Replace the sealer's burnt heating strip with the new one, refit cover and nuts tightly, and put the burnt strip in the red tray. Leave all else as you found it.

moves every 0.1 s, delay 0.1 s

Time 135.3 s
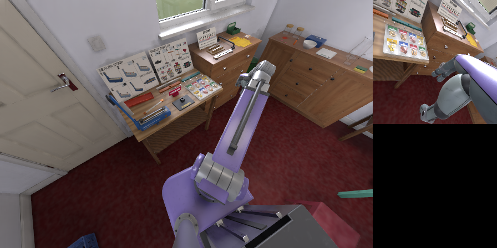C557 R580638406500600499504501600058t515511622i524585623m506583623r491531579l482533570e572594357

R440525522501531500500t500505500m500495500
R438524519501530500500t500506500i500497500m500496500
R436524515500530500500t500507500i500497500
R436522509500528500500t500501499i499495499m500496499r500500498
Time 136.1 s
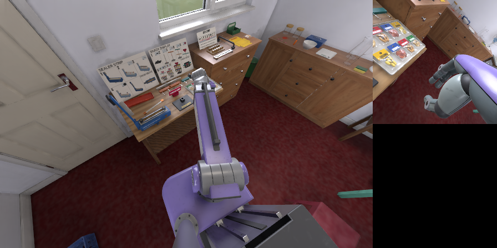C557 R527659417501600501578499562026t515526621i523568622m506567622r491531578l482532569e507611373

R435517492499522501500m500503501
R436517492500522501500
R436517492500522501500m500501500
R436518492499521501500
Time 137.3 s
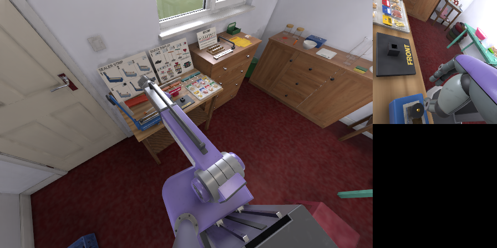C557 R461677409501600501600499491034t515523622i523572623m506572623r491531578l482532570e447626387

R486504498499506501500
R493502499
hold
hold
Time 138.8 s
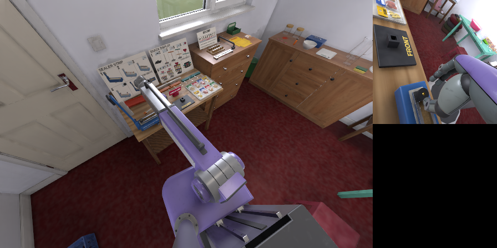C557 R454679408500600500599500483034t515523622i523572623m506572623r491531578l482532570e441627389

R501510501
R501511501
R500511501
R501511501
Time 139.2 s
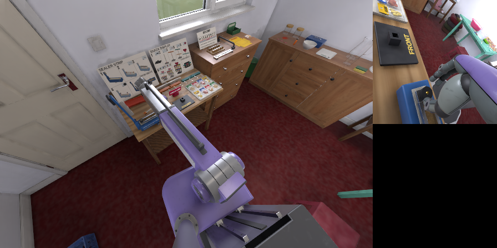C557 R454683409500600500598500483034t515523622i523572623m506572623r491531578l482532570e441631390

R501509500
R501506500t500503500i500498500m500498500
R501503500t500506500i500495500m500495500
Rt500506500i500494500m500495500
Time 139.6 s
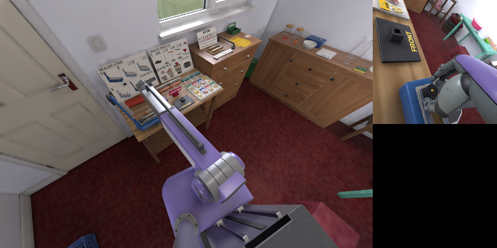C557 R454687409500600500598500483032t515524622i523571623m506571623r491531578l482532570e441634390

R501499499t500502500i500496500m500497500
Rt501508498i500497500m500497499r500500498l501500500
Rt502516494i499494498m500494497r500499496l501499497
R502499500500499500500t502523491i499491497m499491496l502499496
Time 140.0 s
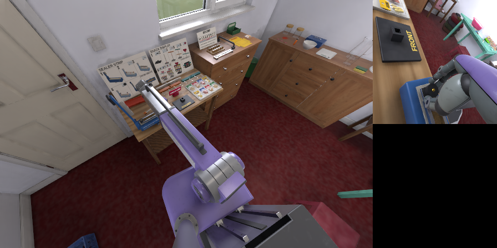C557 R454687409500600500598500483025t515527622i523566623m506567623r491531578l482532570e441634390

R502499500500493500500t501517494i499494498m500494498r500499496
R502498499500483500500t501519493i499493498m500493497r500499496l502500496
R502498499500466500500t502523491i499491498m500491497r500499496l501499496
R502498499500450500500r500499496l501499496
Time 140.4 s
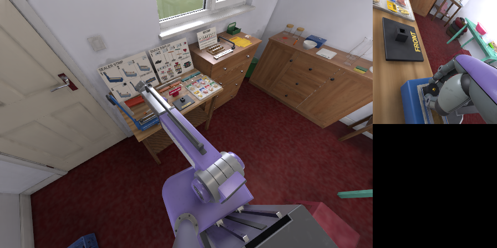C557 R454687409500600500600500493020t516530621i523564622m506565622r491530574l483531565e441634387

R503498499501442500500t501524490i499490497m499489496r500499496l501499496
R503498499501440500500t501523491i499490498m500490496r500499496l501500497
R502498499501440500500t501521492i499492498m500492497r500499496l500500497
R502498499501440500500t500520493i499493499m500493498r500499496
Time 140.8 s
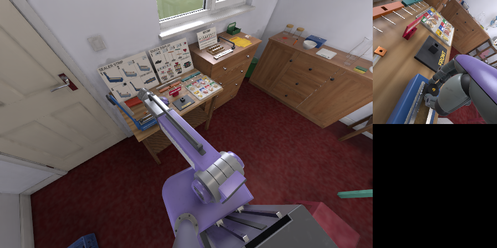C557 R454687409500600499578501563019t516530622i523563622m506564622r491529570l484530560e450634369

R503499499501440501500t500517494i499495499m500494498r500500496l500500498
R503499499501441501500t499515495i500496499m500495498r500500496l500501498
R503499500501444501500t499511496i500497499m500496498
R503499500501446501500t498508497i500497499m500497499r500500497
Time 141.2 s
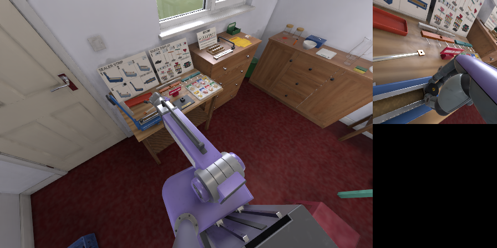C557 R454687409501600499505501600020t516530622i523564623m506565622r492528566l483530557e469633361

R503499500500447501500
R502499501500446501500t498511497i499495499m500495499l501500501
R502499501500445502500t499516495i499491498m499491497r500501498
R502498501500442502500t500518494
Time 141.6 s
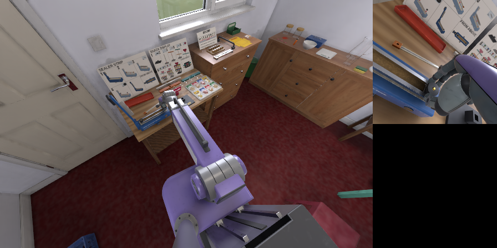C557 R454687409502600499436502577020t516530621i524565623m507566622r492528565l483531556e484633367

R502498501500440501500i499491498m499490497
R502499501500439501500t500516494i499492498
R502499501499440501500t499514495i499493498m500492497
R501499501499439501500t499512496i499494499m500494498
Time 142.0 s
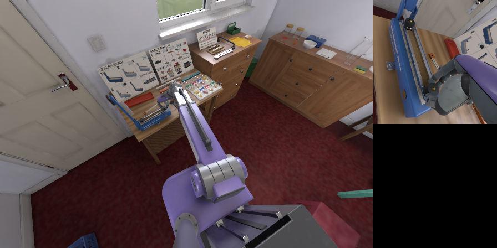C557 R454687409501600501400501495019t516531621i524564623m506565623r492529564l483531556e488633392

R501499501499440500500t499511497i499495499
R501499501499440500500
R501498500498448500500t499505499i500497500m500497499r500500499
R501498500498463499500t500501500i501500500m501500500r500499500l501500500
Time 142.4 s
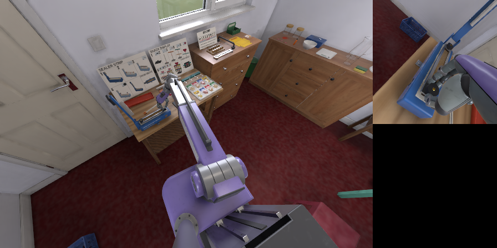C557 R454687409500600501429501430020t515530622i524564623m506565623r492529564l483531556e480634406

R501499500499479499500t500500499m500501500r499500500l499500500
R501499500t500500499i500501500r500500499l499500500
R501499500500497500500t500500499i499501500m500501500r500501499l500500501
Rt500499500i499502500m500501500l501500500
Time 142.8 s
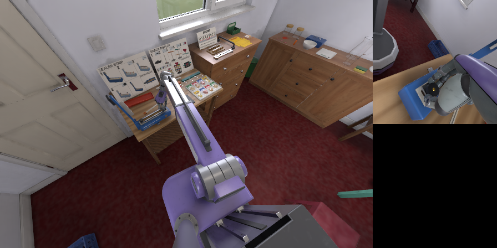C557 R454687409500600500458500409023t516529622i525566623m506567623r492529565l482531556e472634412

Rt500495500i500504500m500505500
hold
Ri500503500m500503500r500500503l500500502
Rr500499506l500500508
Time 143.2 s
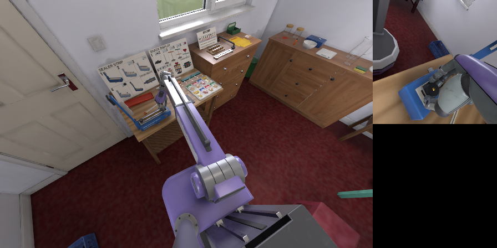C557 R454687409500600500459500409030t516525622i524569623m506571623r492529564l483531556e472634412

R501499499500503500500i500501500r500499507l500500506
R501499499500510500500i500501500r499502508l499501507
R501499499500522500500t499499500i500501500r499502505l500500503
R501499499500539500500i500501500r499502506l499501508
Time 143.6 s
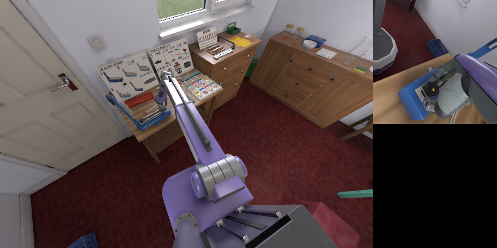C557 R454687409500600500451500413033t516524621i524571623m506572623r492529573l482531563e475634411

R501499499500553500500r500501504l500501506
R501499499501559501500l500501505
R501499499501560501500
R501499499501560501500
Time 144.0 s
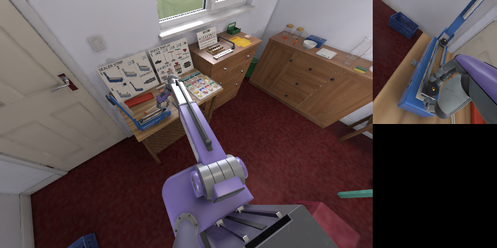C557 R454687409501600500409501458034t515523621i524572623m506572623r491531578l482532569e485634400

R501499499501560500500l500500501
R501499499501559500500
R501499499501559500500
R501498499502558500500
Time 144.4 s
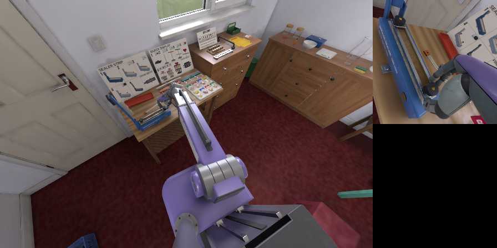C557 R454687409501600498408501539034t515523621i524572623m506572623r491531578l482532570e489633379

R500498499502555500500
R499498499502553500500
R499499500502553499500
R500499501502555499500
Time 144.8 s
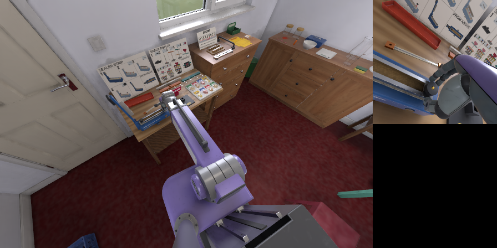C557 R454687409500600498462502593034t515523621i524572623m506572623r491531578l482532570e480633363

R500498501501558499500
R500498501501559499500
R500498501501560498500
R501499501500560498500
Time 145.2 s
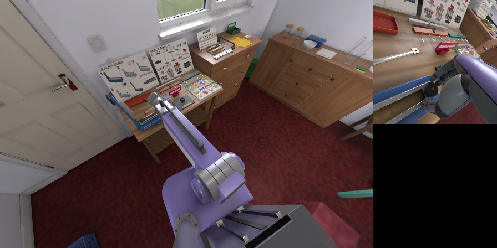C557 R454687409498600499548501588034t515523621i524572623m506572623r491531578l482532570e457633364

R501499500500560498500i500499500m500499500
R501499500499560499500t500504501i500495500m500496500
R500499500499559499500m500495500
R501499500499548499500t500504500i500495500m500495500
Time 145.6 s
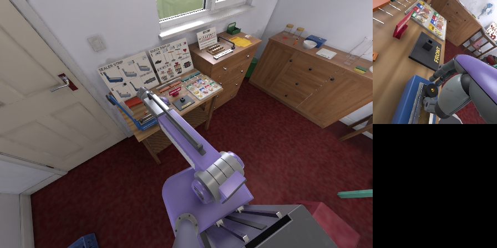C557 R454687409499600501594501533032t515523622i524570623m506570623r491531578l482532570e445633376

R501498500499531499500i500498500m500499500
R502498500499510499500t501507498i499496499m500497499r500500498
R501498500499492499500t502516495i499493498m500493497r500499496l501500497
R501499499499471500500t503524491i498488497m500489496l501499496
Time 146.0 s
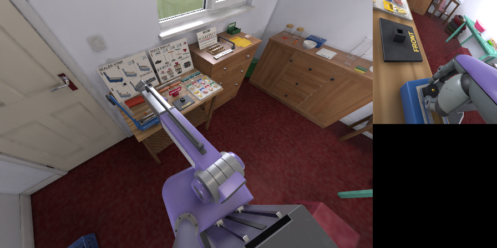C557 R454687409500600500599500488023t515527622i524565623m506566622r491531578l482532570e441634387

R501499499500453500500t503526490i498488497m500489495r500499496l502499496
R502499499500443500500t502524490m500488495r500499496l502499496
R502499499500440500500t501523491i499490497m500489496r500499496l501500496
R502499499501440500500t500521492i499491498m500491497r500499496l501499496
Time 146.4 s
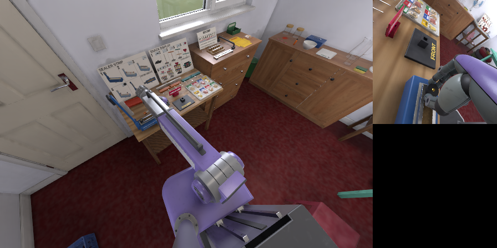C557 R454687409500600499586500551019t517530621i523563622m506564622r492530574l483531564e450633370

R502499499501440501500t499518493i499492498m500492497r500499496l501499496
R502499499501440501500t498516495i499494499m500494498r500499496l501500496
R502499499500440501500t498513496i499495499m500495498r500499496
R502499499501443501500t497510497i499496499m500496499r500499496
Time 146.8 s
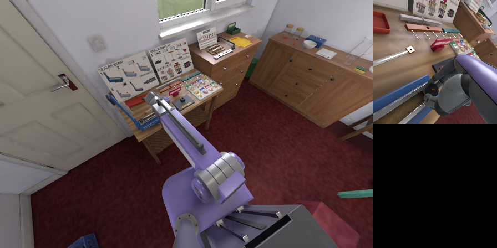C557 R454687409501600499530501595019t517530621i524563623m506565622r492529570l484530560e463633362

R503499500501446501500t497507498i499497499m500496499r500500496l500500498
R503499500501447501500t497505498m500497499
R503499500500446501500m500496498r500500497
R502499500500445502500t497507498i499495499m500495498r500500497
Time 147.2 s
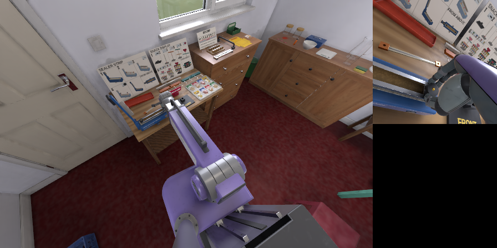C557 R454687409502600500454501589021t516530621i524565623m506566623r492528566l484530557e480633364

R502499500499443502500t498510497i499492499m500493498l500501501
R502499501499441501500t499515495i499490498m499490497r500501498
R502499501499440501500
R502499501499439501500t500512496i499492498m500492497r500501498
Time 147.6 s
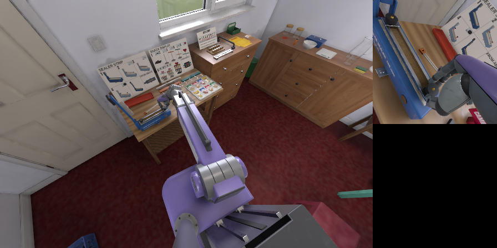C557 R454687409501600500405501531020t515531621i524564623m506566623r492528565l483531556e489633380

R502499500499440501500t500510497i499495499m500494498
R502499500499440501500t500508497m501495498
R502499501499440500500t500507498i499496499
R501499501498446499500t500504499i499497499m500497499r500500499
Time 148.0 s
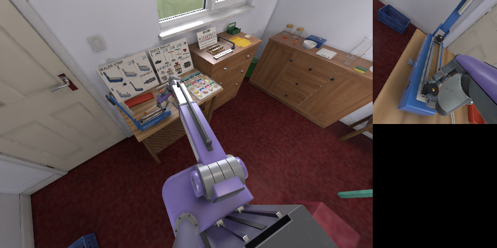C557 R454687409500600502414501449020t514530621i524564623m506566623r492529564l483531557e484633401

R501499500498460499500t500501500i500499500m500499500r500500499l501500500
R501499500499475500500t500499500i500501500m499500500r499500500l501500500
Rm500501500r499500500l499500500
Rt500499500i500501500r499500500l500500501
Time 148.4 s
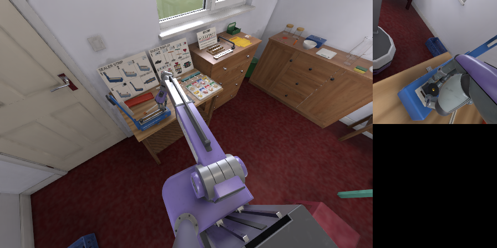C557 R454687409500600500456500410022t515529622i524565623m506567623r492529564l483531556e473634412

Ri500501500m500501500r501500500
Rt500496500i500504500m500504500r501500500l501500500
Rt500495500i500506500m500505500r500500504l500500505
Rr499501507l500500509
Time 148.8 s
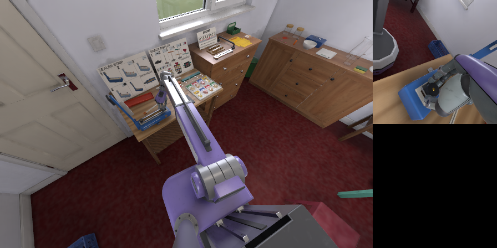C557 R454687409500600500458500409027t515527622i524568623m506570623r493529565l483531557e472634412

Rm500501500r499501505l500499508
R501499499500502500500r499500503l500501506
R501499499500509500500r500501503l499502504
R501499499500520500500r500501503l500502504
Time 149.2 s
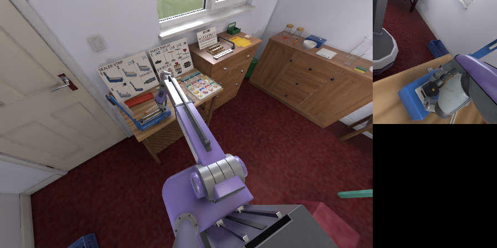C557 R454687409500600500456500410033t514524622i524572623m506572623r492530572l482531565e472634412

R501499500500537500500i499500500r500501503
R501499499500551500500r499501503
R501499499500559500500l500500502
R501498499501561501500r500500502
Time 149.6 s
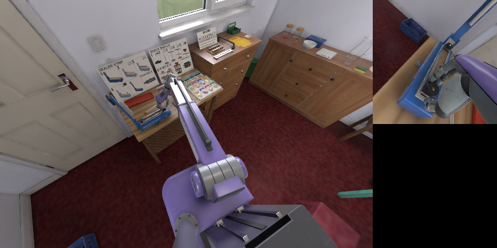C557 R454687409501600499415500447034t515524622i523572623m506572623r491531576l482532568e481634405

R501498499501560501500r500500501
R501499499501559500500l500500501
R501500499501559500500l500500501
R500499499502559500500
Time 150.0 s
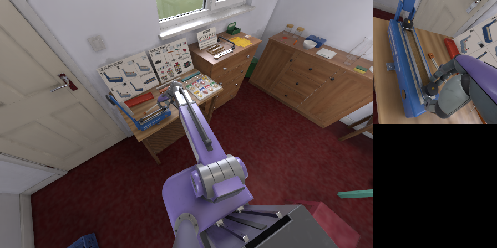C557 R454687409501600498407501537034t515524622i523572623m506572623r491531578l482532570e489633379

R501498499502558500500l501500501
R500498499502556500500
R500498499502553500500
R499498500502552499500
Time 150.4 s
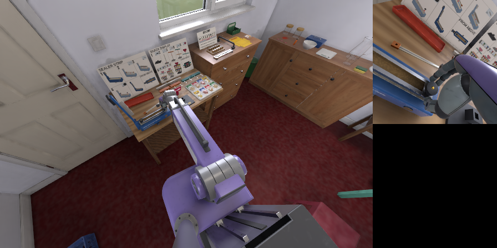C557 R454687409500600498452501588033t515524622i523572623m506572623r491531578l482532570e483633366

R500499500501555499500
R500499501501557499500
R500498501501559499500
R500498501501560498500
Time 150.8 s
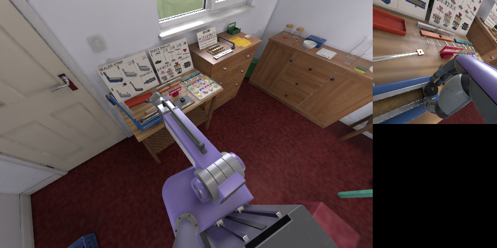C557 R454687409499600499527502596033t515524622i523572623m506572623r491531578l482532570e468633361

R500499501501560498500
R500499500500560498500i500499500
R501499500499560499500t500503500i500495500m501496500
R501499500499560499500t500504500m501495500
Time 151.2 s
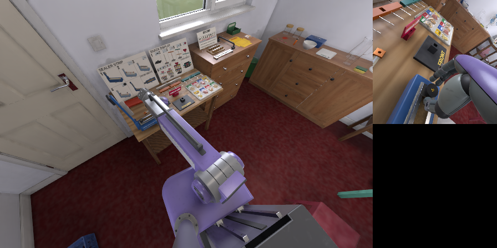C557 R454687409499600500590501544033t515524622i523572623m506572623r491531578l482532570e449633371

R501499500499549498500i500494500m500495500
R501498500499533499500t500503501m500496500
R501498500499512499500t501501500i500499500m500499500
R501499500499494500500t502508498i500496499m500496499r500499497l501500499
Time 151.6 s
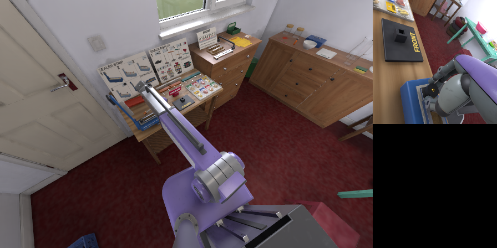C557 R454687409500600501599500487025t514526622i523565623m506566623r491531578l482532570e441634388

R501499500499473500500t503517494i499492498m499493497r500499496l501499497
R501499500500454500500t503518494i499492498m499492497l502499496
R502498499500444500500t502518494i499491498m500492497r500499496l502499496
R502498499501440500500i499490498r500499496l502500496
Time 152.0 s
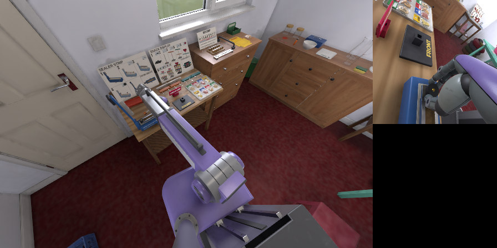C557 R454687409500600499595500530020t515529621i523564623m506564622r491530575l483531567e443634380

R502498499501440500500r500499496l501499496
R501499499501440501500t500517495i499492498m500494498r500499496l501499496
R501499499500440501500t499515495i499493498m500495498r500499496l500499496
R502499499500441501500t499512496i499494498m500496498r500499496
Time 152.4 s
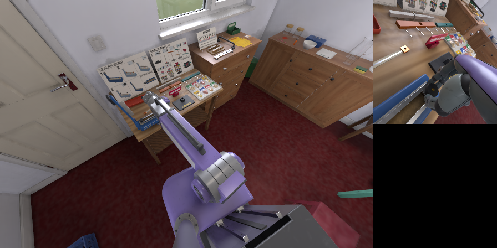C557 R454687409501600499531501595020t516529622i524564623m506564622r492529571l484530561e463633362

R502499499501443501500t499510497i499494499m500496499r500499496
R502498499501445501500r500499496l501501499
R502498500501447502500t499511497i499492499r500500496l501501499
R502499500500447502500t499509497i499493498
